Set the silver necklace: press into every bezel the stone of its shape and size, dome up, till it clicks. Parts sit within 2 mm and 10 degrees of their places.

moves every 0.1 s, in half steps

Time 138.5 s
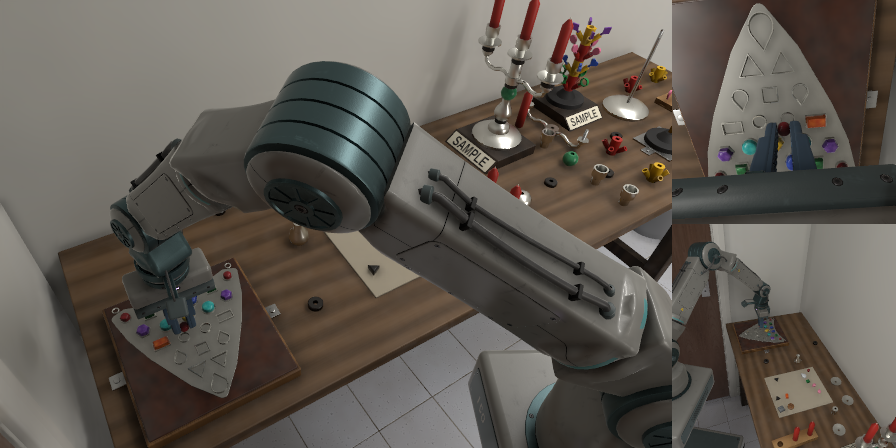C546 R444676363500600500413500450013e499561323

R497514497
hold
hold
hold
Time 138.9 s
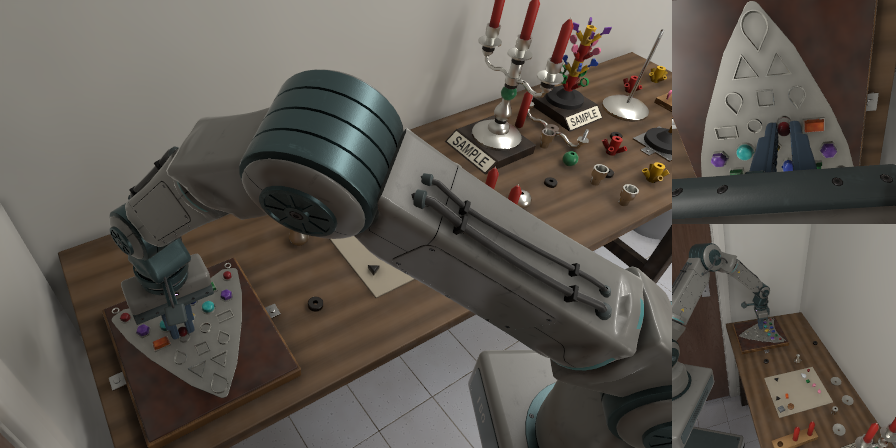C546 R444678362500600500413500450013e498562323

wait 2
R499504502
R499510502
R499514502
R502514501
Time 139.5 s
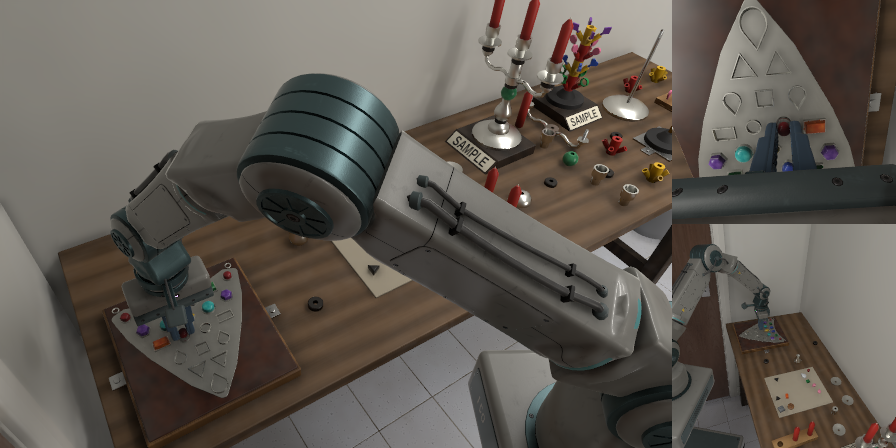C546 R444680363500600500413500450013e498563323

R502512501
R500510500
R500506500
hold
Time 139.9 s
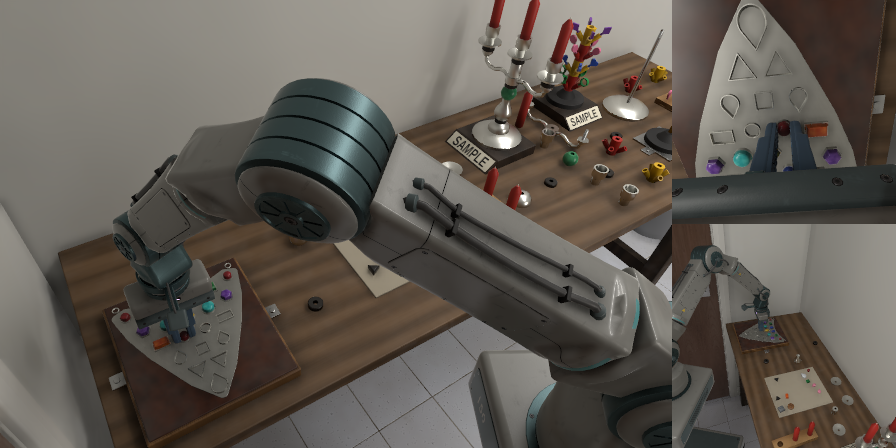C546 R444682363500600500413500450013e497564324

hold
R500504500500500500510
R500504500500500500506
hold
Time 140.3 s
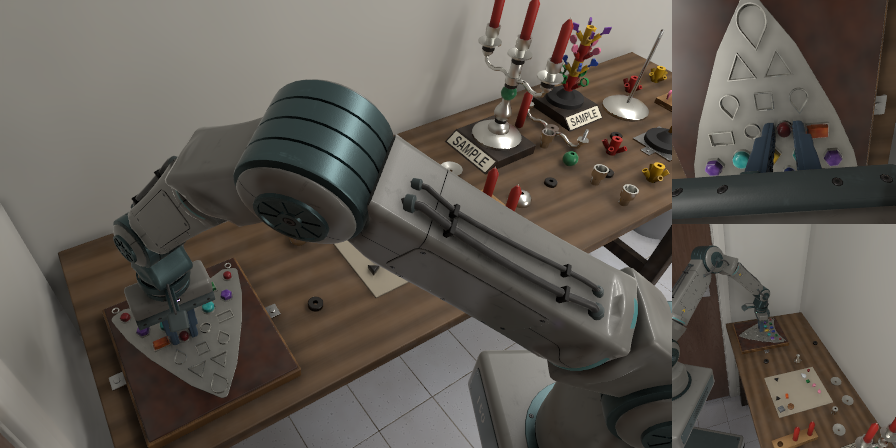C546 R444682363500600500413500450019e497565324

R500500500
R500494500
R500484500
R500480500
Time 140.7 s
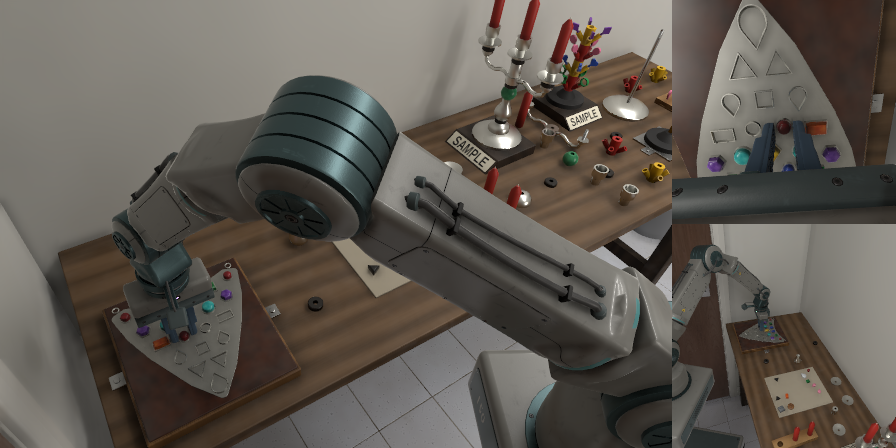C546 R444680363500600500413500450019e497564323

R500488500
R500498500498500499481
R500502500
R500508500
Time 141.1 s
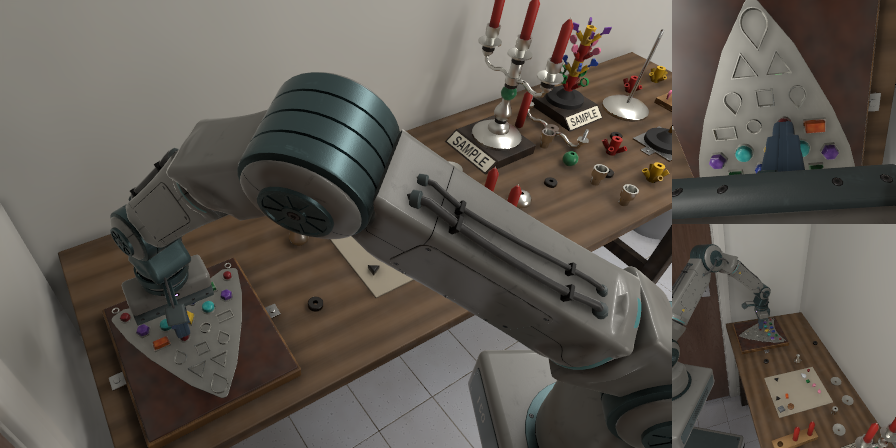C546 R444680363500600500413500450000e498563323

R500516500
R500520500
R500528500
R500530500
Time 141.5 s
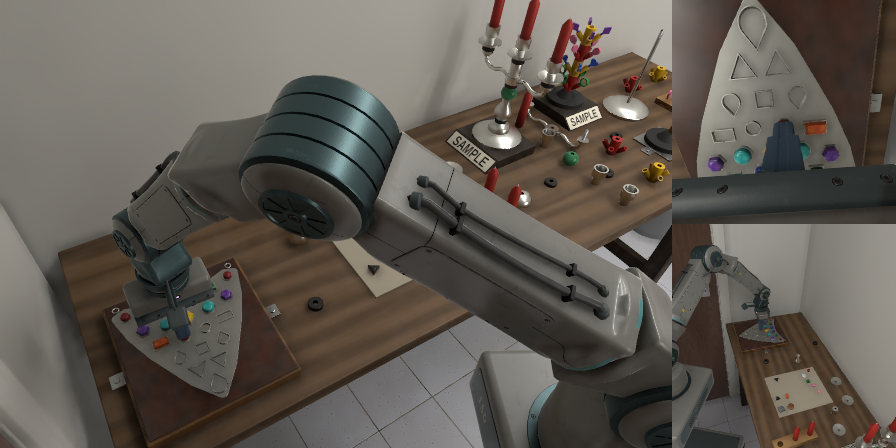C546 R444680363499600500413499450000e497564324

hold
hold
R500516500
R500504500
R502490501
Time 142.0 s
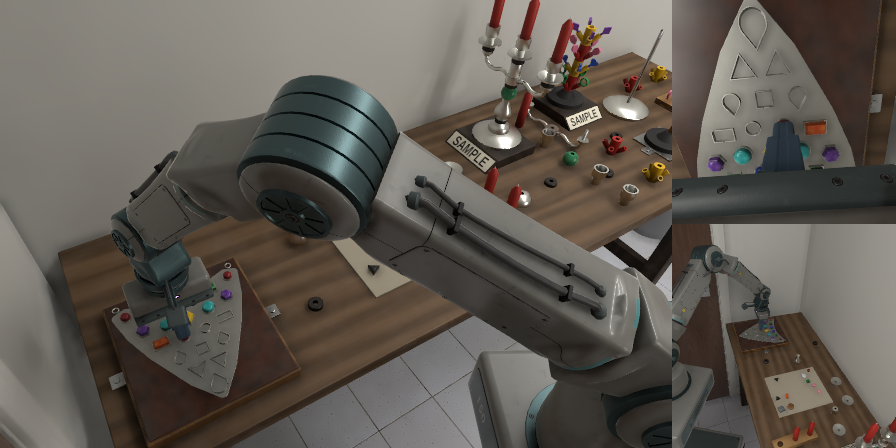C546 R444680363500600499413500450000e497564324

R503476505502500501522
R513466519
R529468537
R546472561
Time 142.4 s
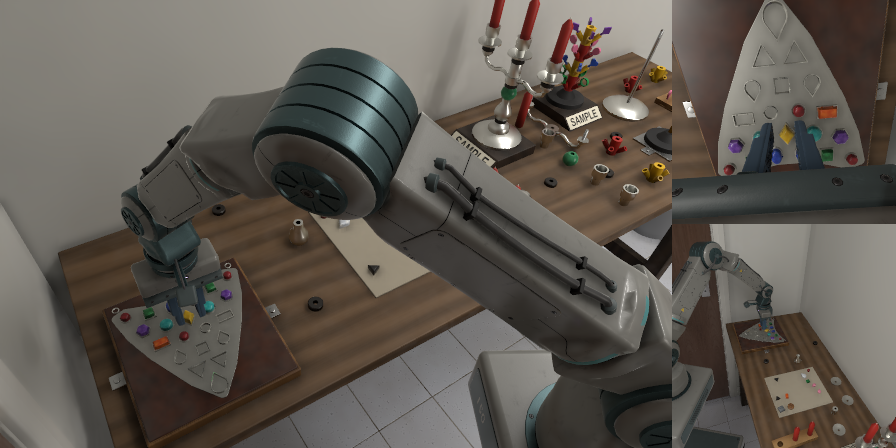C546 R448674368500600500413500450022e501559325

R558476575
R564478583
R564478586e526484541
R566478587
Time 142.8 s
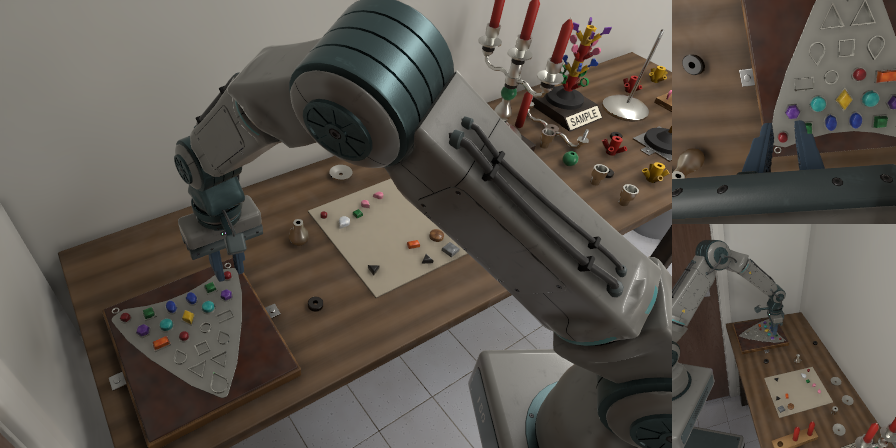C546 R462669386500600500413500450022e507555334

R566478587
R569480589
R568482588
R565486588
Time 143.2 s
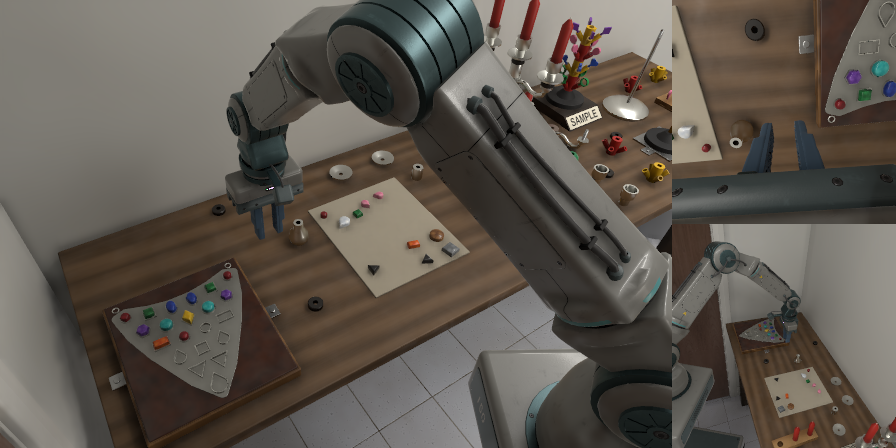C546 R477665405500600500413500450022e514552345

R566488590
R566496590
R562504586
R553516574
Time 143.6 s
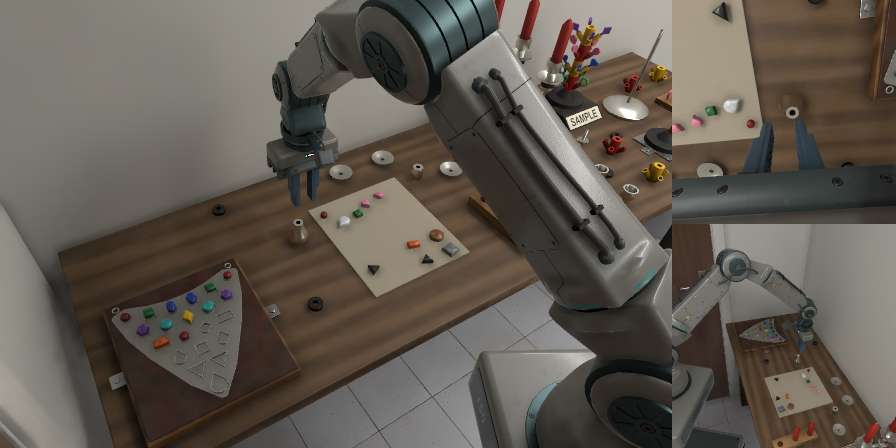C546 R491665424500600500413500450022e520555357

R542526562
R531542548
R521554538
R516558528
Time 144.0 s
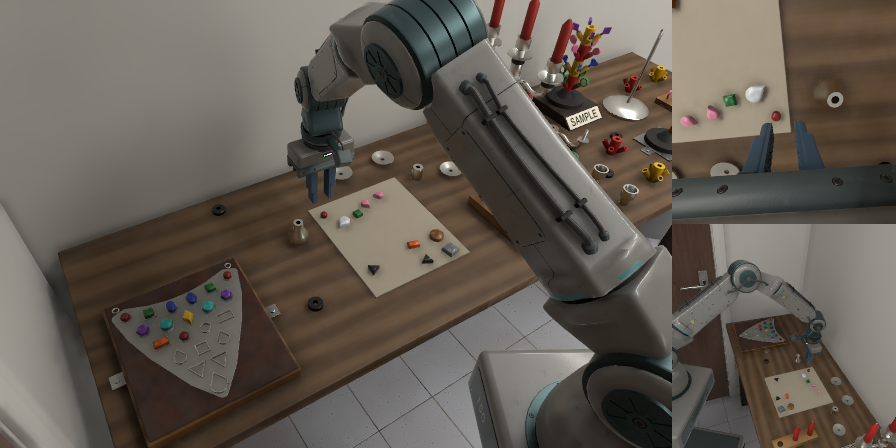C546 R497674434500600500413500450022e521562366

R511556522
R507544513
R503530505
R500514500
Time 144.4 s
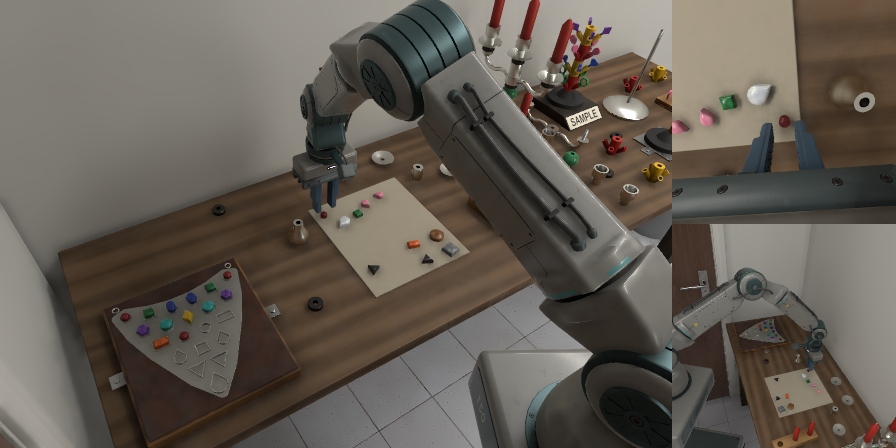C546 R498683436500600500413500450022e521569371

hold
R500500500
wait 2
R500506500
R498514499
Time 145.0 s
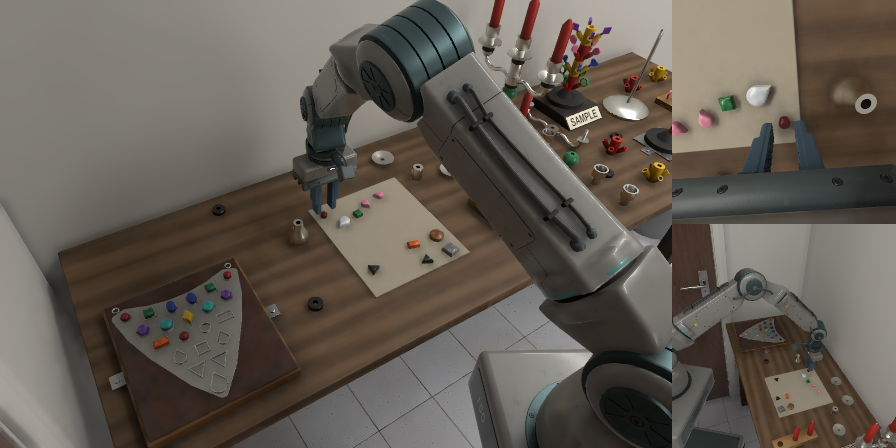C546 R498683436500600500413500450022e521570371

R498518499
R498516499
R500512500
R500508500
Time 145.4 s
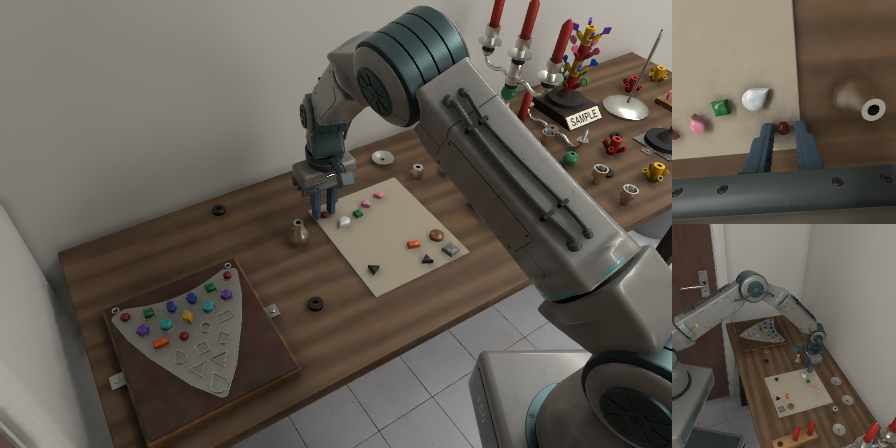C546 R498687436500600500413500450022e520572372

hold
hold
R500500500500500500478
hold
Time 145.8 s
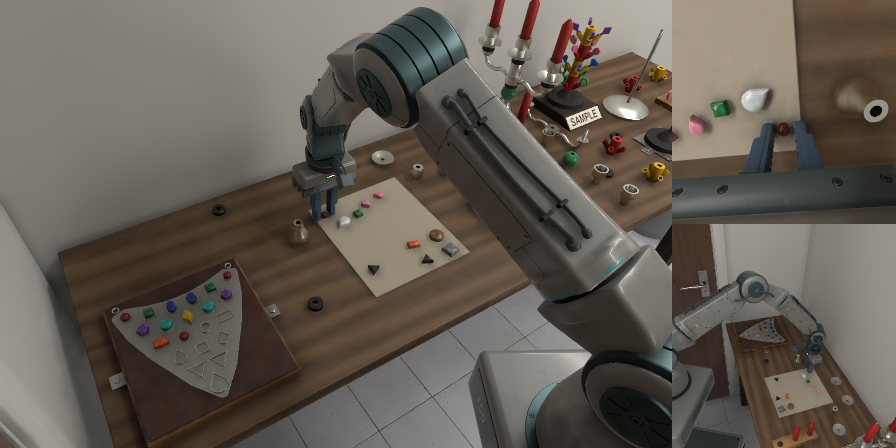C546 R498687436500600500413500450013e520572372

hold
hold
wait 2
R500486500
R500472497
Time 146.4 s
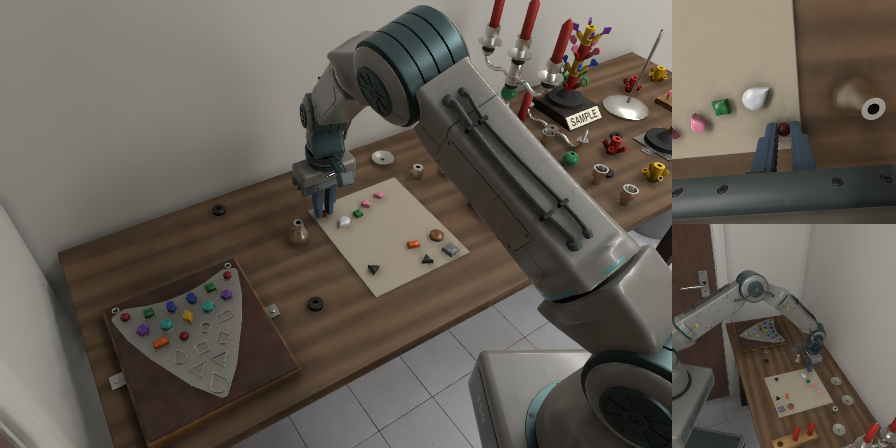C546 R498685436500600500413500450013e520571372

R499452492
R498438483
R496432476
R494434469
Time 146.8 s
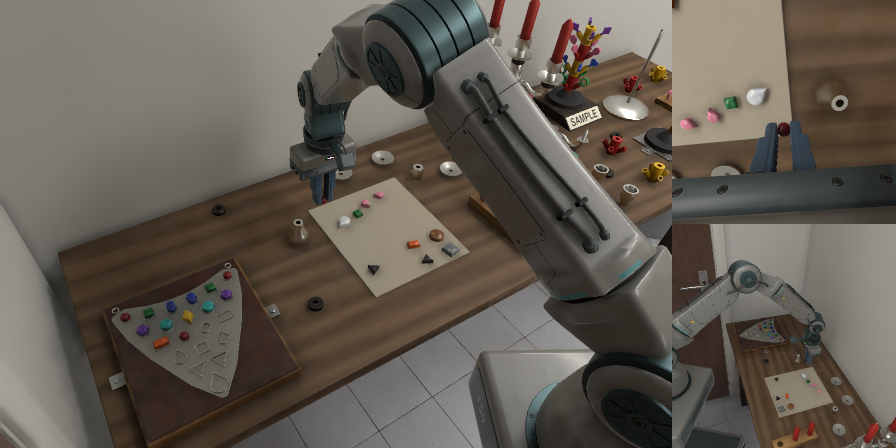C546 R497672432500600500413500450013e522562367

R486446463
R477460453
R462474436
R451484421
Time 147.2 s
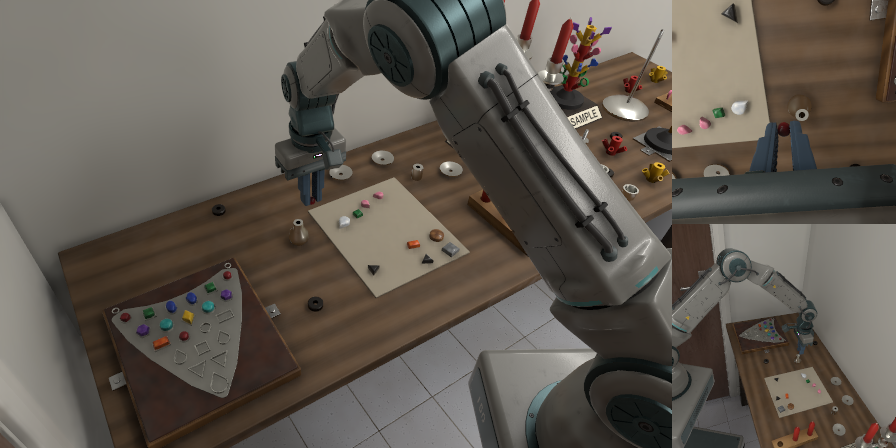C546 R491665421500600500413500450013e521554357

R443496415
R440504412
R438510414
R438514414
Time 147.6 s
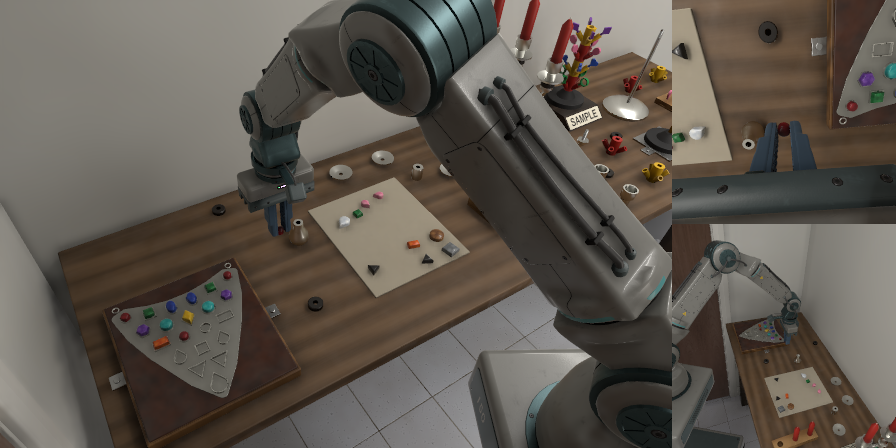C546 R478666402500600500413500450013e516551346

R438518414
R438520414e466510447
R437520416
R436520417
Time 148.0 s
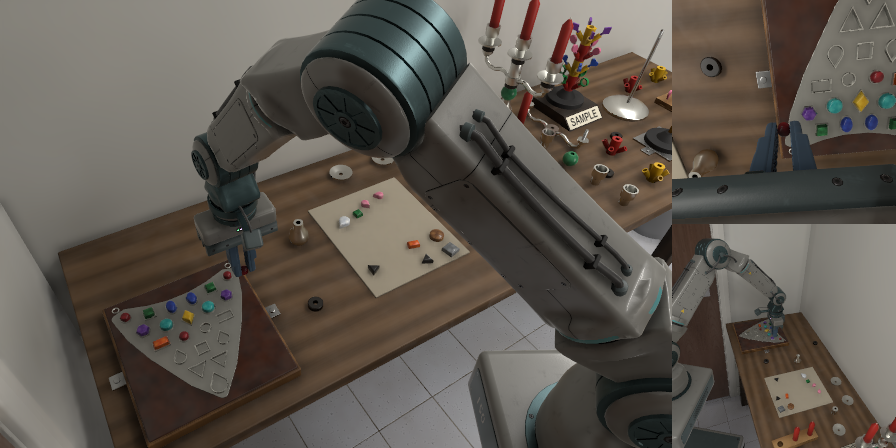C546 R464670384500600500413500450013e509553335

R441520421
R447522429
R457522442
R467524455
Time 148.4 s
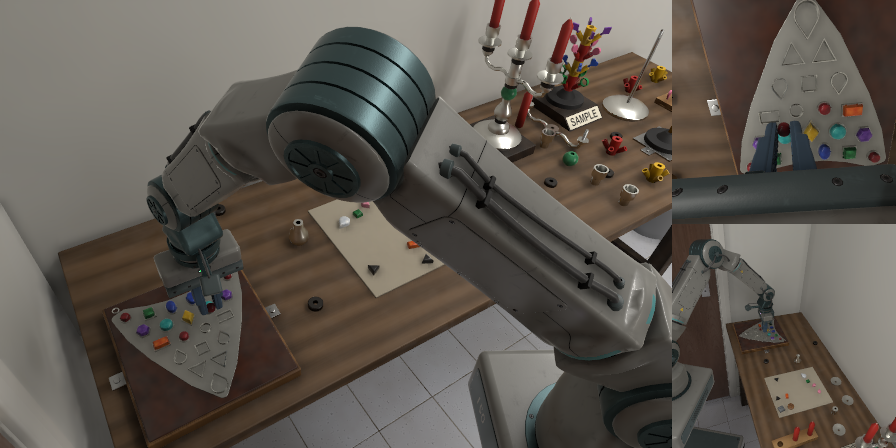C546 R453675369500600500413500450013e503556327

R480524474
R492522488
hold
R500504500
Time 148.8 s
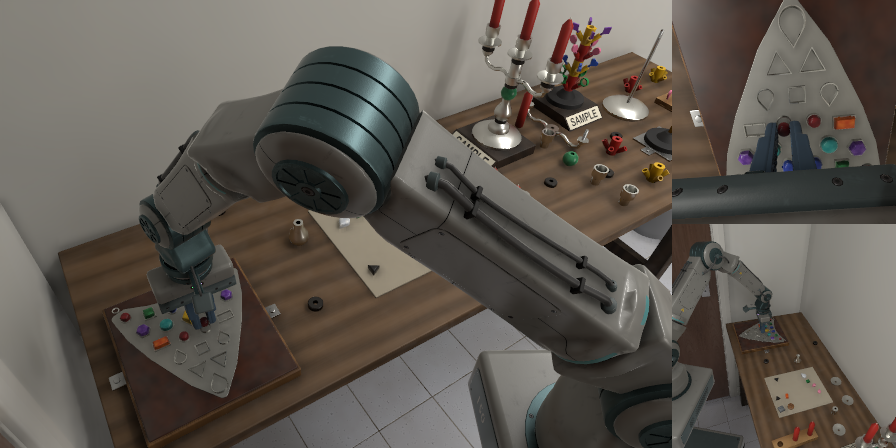C546 R451678367500600500413500450013e501559325

hold
hold
R499504502
R500510503
R502514501
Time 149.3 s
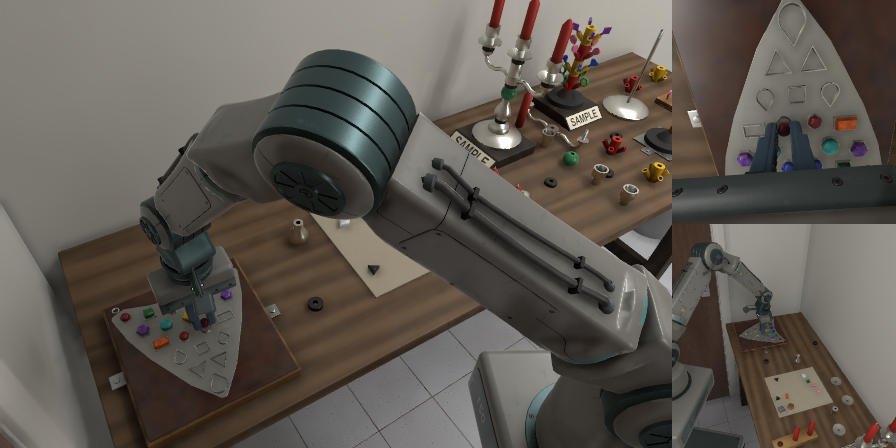C546 R451680367500600500413500450013e500560326

R500512500
R500512500
R500510500
R500506500
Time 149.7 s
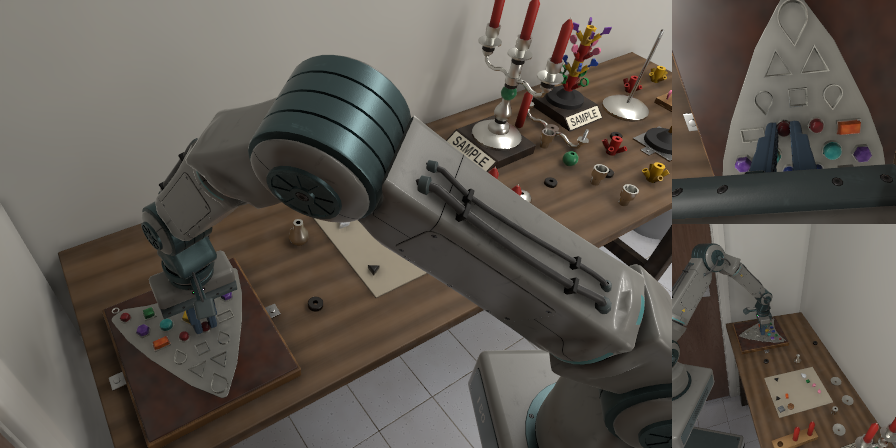C546 R451682367500600500413500450013e500561326

hold
hold
R500504500500500500510
R500504500500500500506
hold
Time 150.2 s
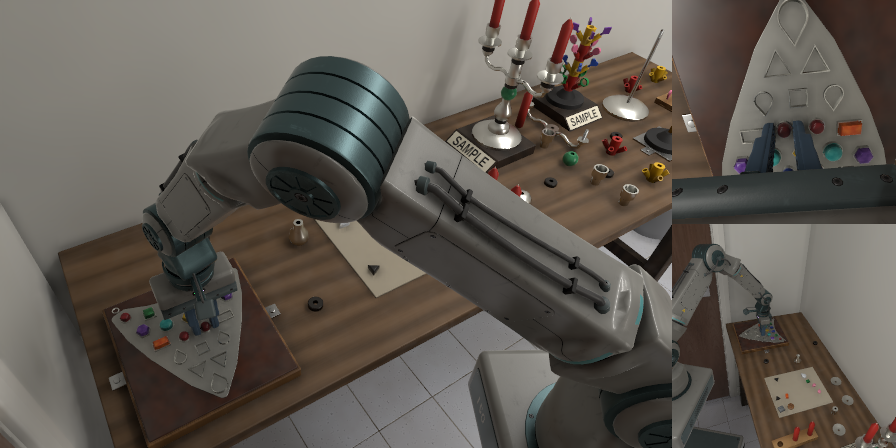C546 R451683367500600500413500450019e499562326

hold
R500494500
R500484500
R500480500
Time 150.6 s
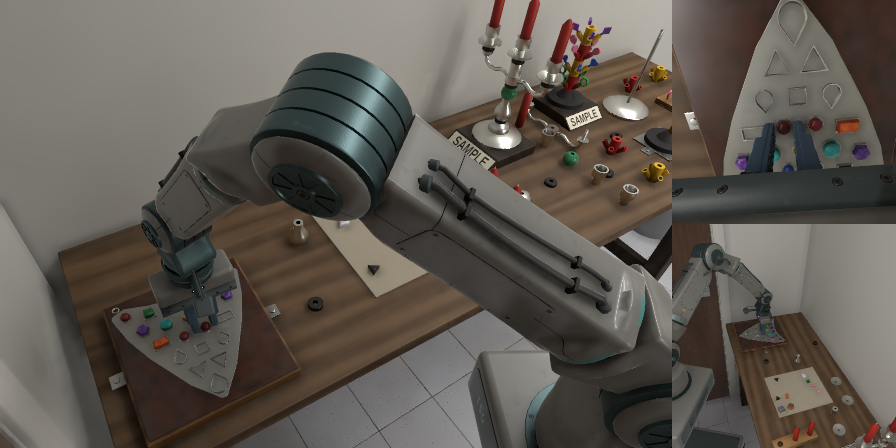C546 R451680367500600500413500450019e500561326

R500486500
R500496500500500500481
R500502500
R500508500
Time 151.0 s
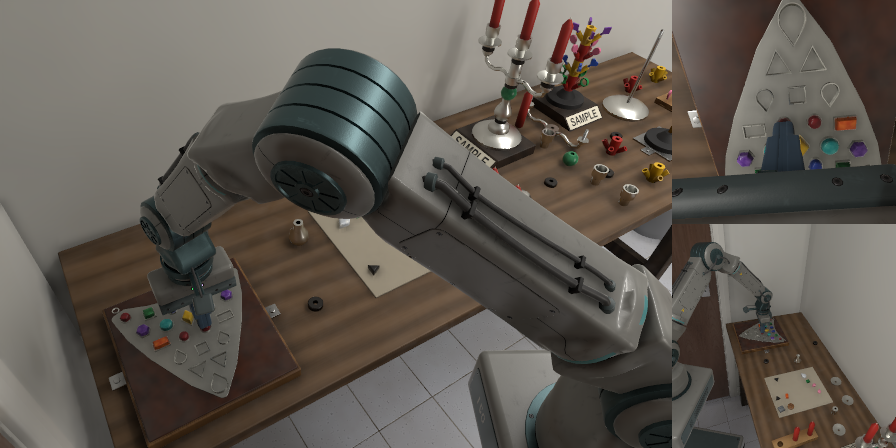C546 R451680367500600500413500450000e501560326

R500516500
R500522500
R500528500
R500530500
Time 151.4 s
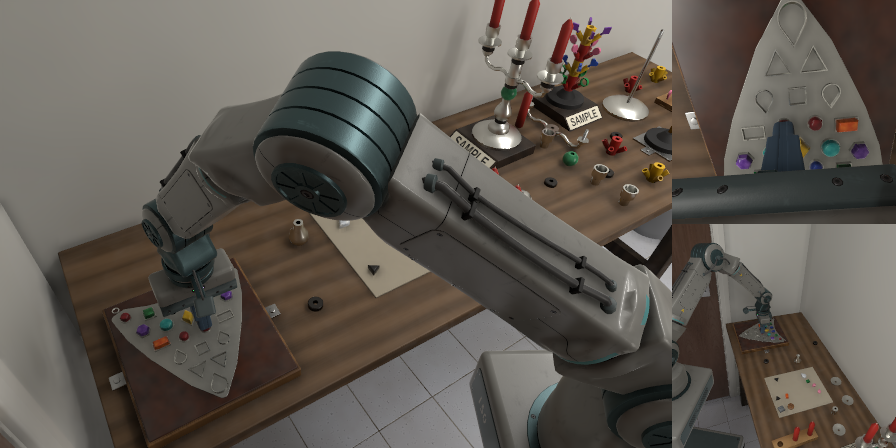C546 R451680367499600500413499450000e500561326

hold
hold
R500516500
R500502500
R502490501
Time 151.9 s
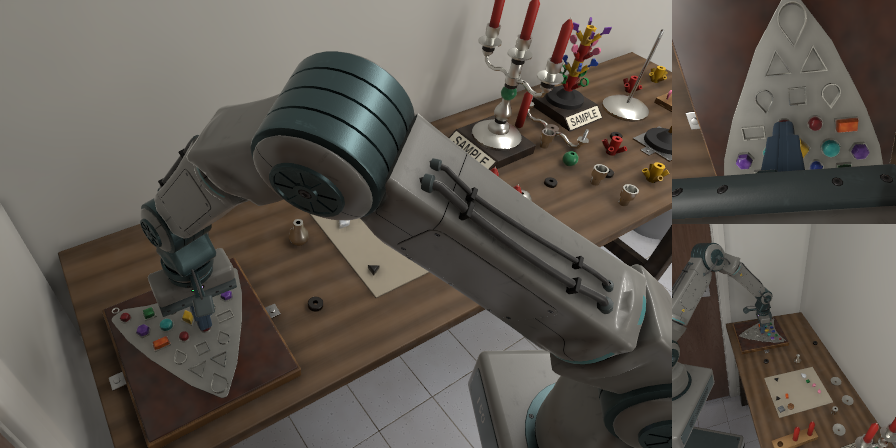C546 R451680367500600500413500450000e500560326

R503476503500500500530
R520466511
R539466521500502500500
R562468535500504500500
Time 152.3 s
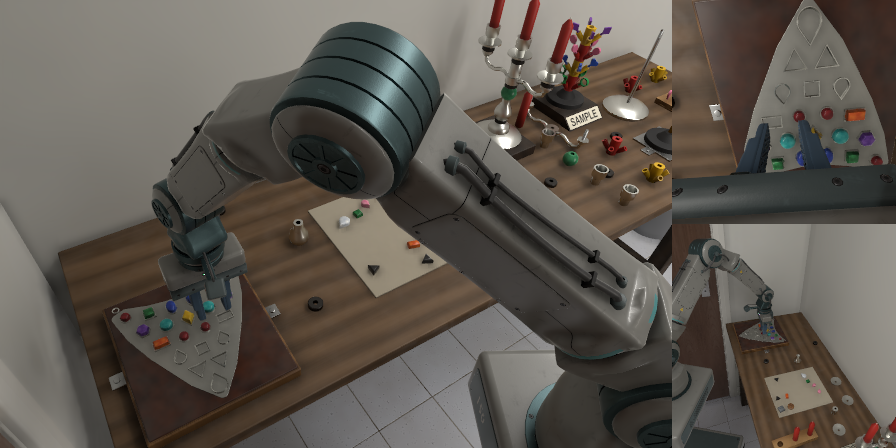C546 R457674370500600500413500451030e504555326

R578472543500506500500
R591476550500508500500
R594480553501510498500
R594484553501510498500
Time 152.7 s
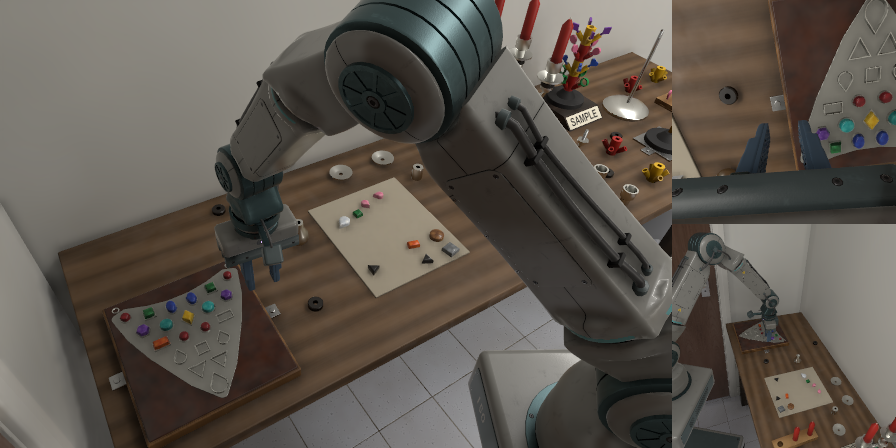C546 R476669381500600500410500457030e513547332

R594488553500510500500
R595492554500510500500
R595498554498510499500
R594504553498508499500
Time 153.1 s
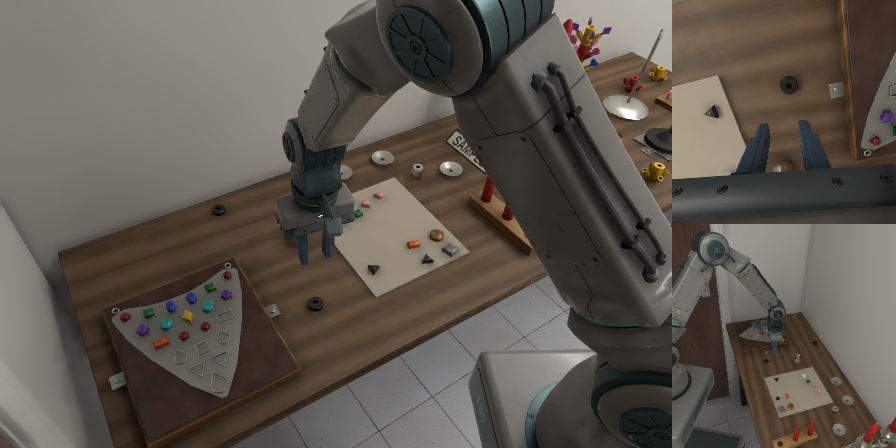C546 R497667393500600500407500463030e522542340

R594508556500510500500
R594514556501510498500
R592518551501510498500
R592522551500510500500
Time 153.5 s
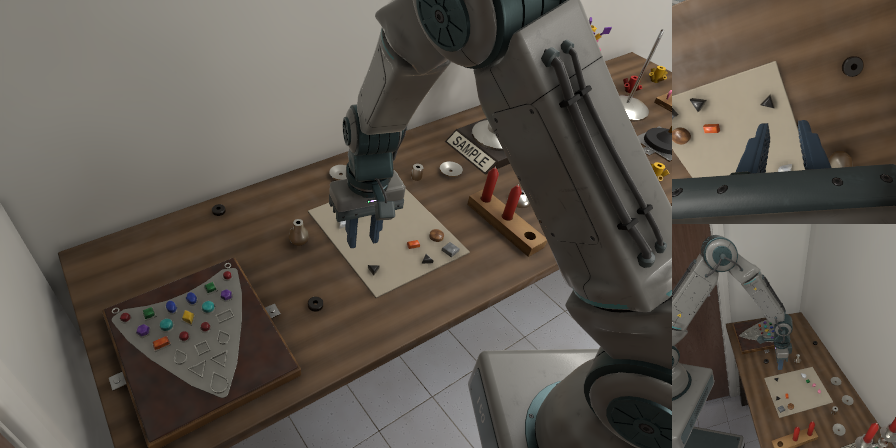C546 R518671404500600500404500470030e530542350

R592524551500510500500
R588528551500508500500
R579530546500506500500
R563532536500504500500
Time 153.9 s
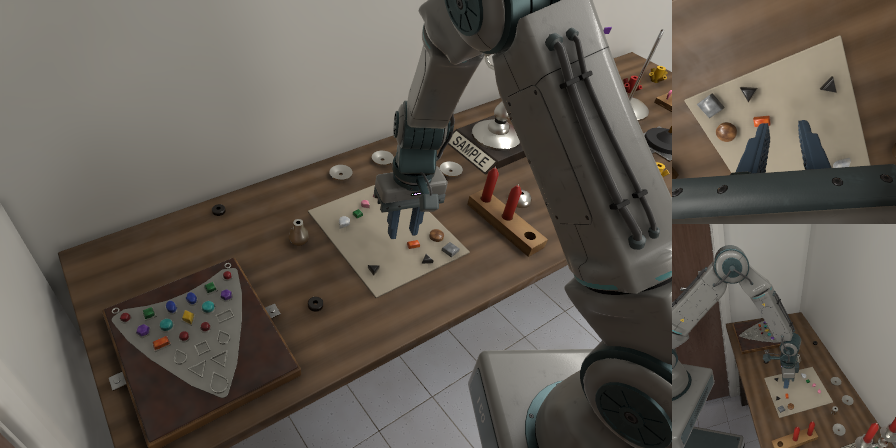C546 R536677414500600499403500476030e537546362

R547532525
R526530516
R511524506
R502514501
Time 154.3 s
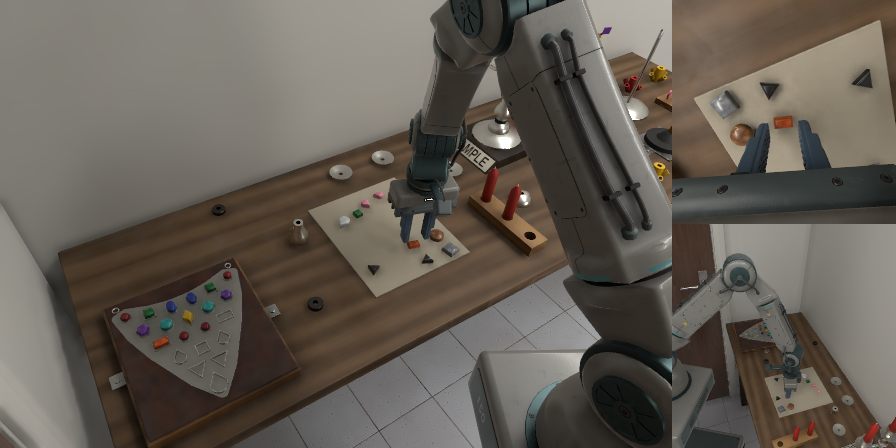C546 R541683417500600499403500476030e540550369

R500504500
hold
hold
R500506500
R500514500
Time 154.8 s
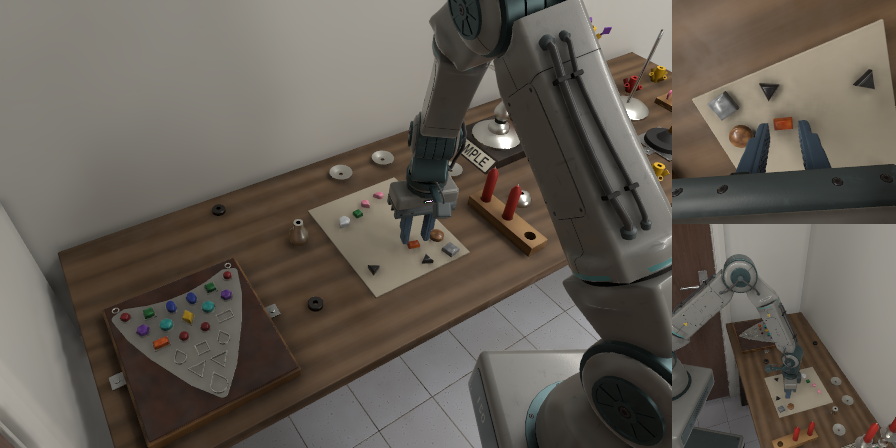C546 R541684417500600500403500476030e540550369

R500518500
R500516500
R500512500
R500508500
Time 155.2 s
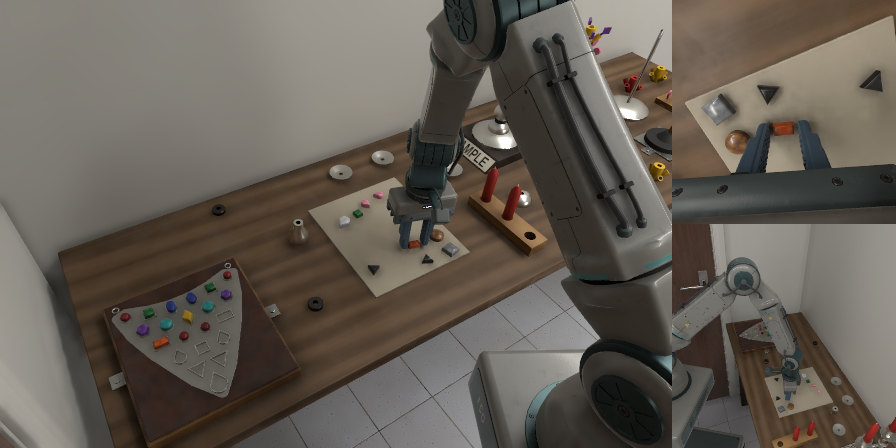C546 R541687417500600500403500476030e540553371

hold
hold
R500500500500500500470
hold
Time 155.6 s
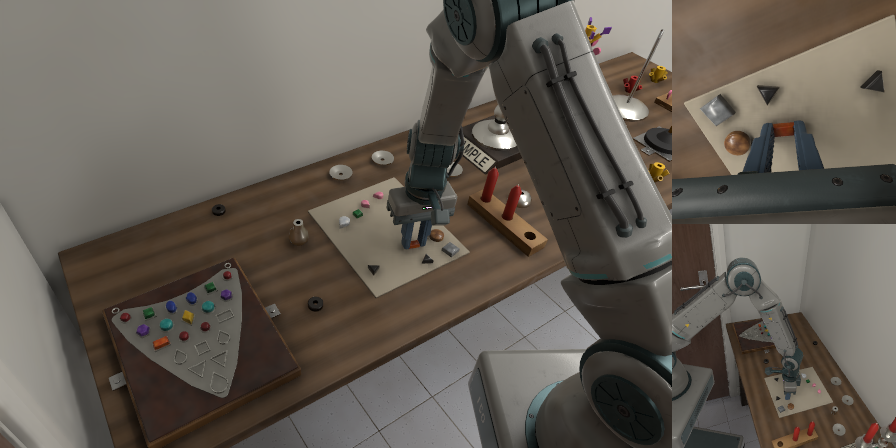C546 R541687417500600500403500476021e540553372

hold
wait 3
R501486498
R497470497
R482460491
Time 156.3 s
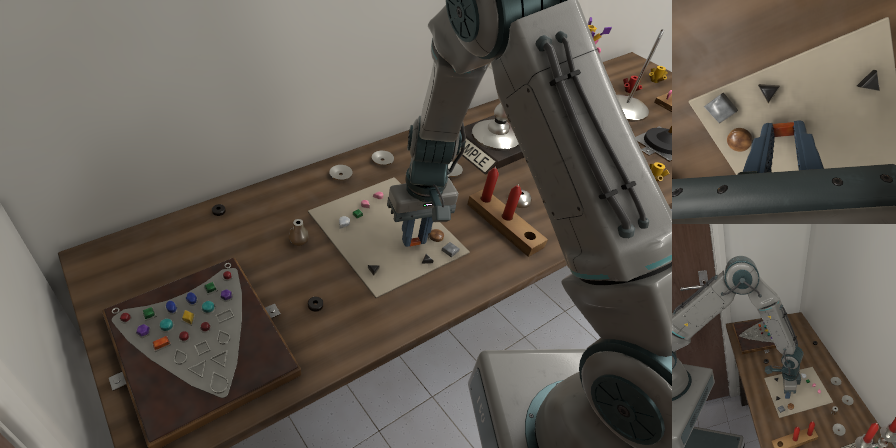C546 R541684417500600500403500476021e540551370

R465458479e474474456
R440458467501496498500e463474444
R420462456501492498500
R409466450500490500500
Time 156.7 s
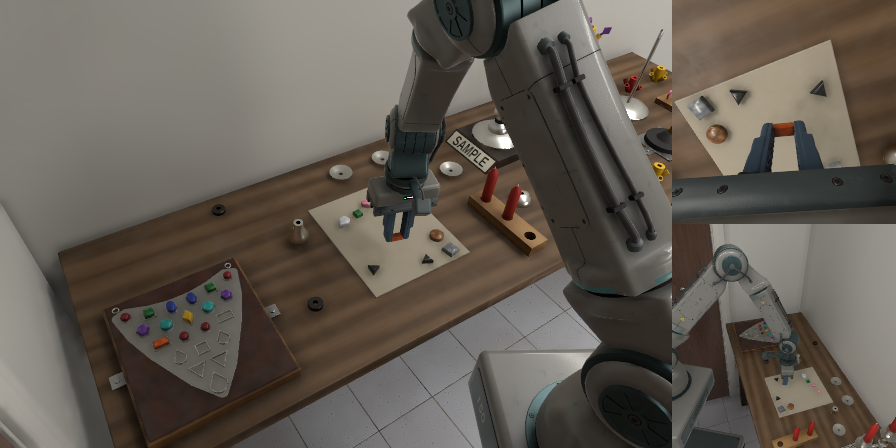C546 R529676410500600500404500473021e534545359

R405470449499490502500
R404474448500490500500
R404478448500488500500
R402484446500488500500
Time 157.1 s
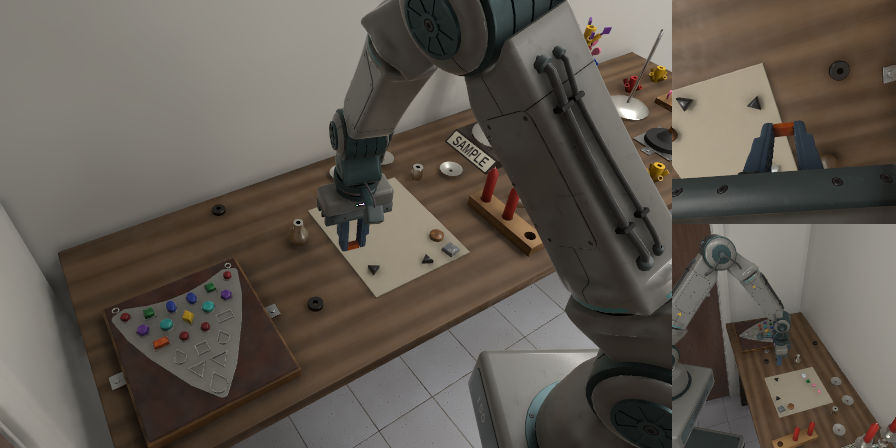C546 R508670399500600500406500466021e526542346

R404490448500488500500
R402498446500490500500
R402502446499490502500
R402508446499488502500
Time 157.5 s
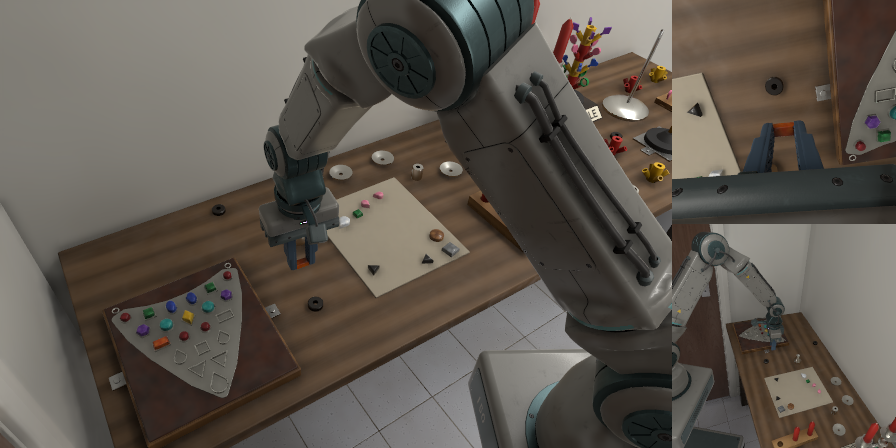C546 R486669388500600500409500458021e518544337

R402512446500488500500
R405518449500490500500
R414522454500492500500
R429524463
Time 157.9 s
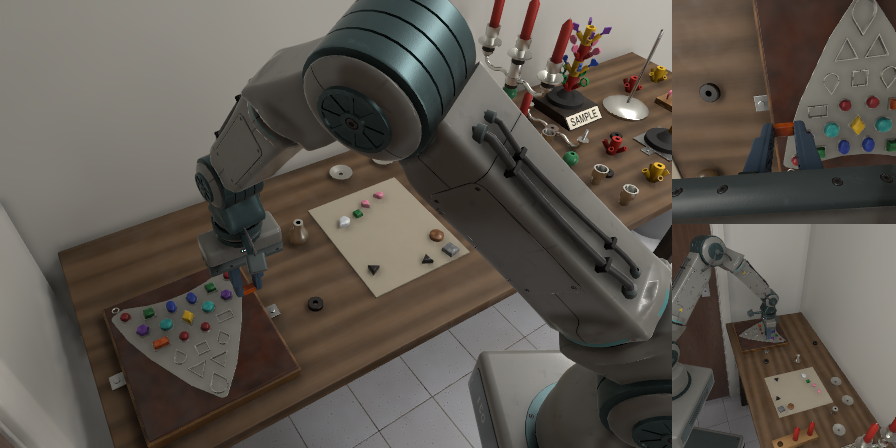C546 R466672377501600500413501451021e508551331

R446526472499498502500
R468526482
R488524493
R497514497
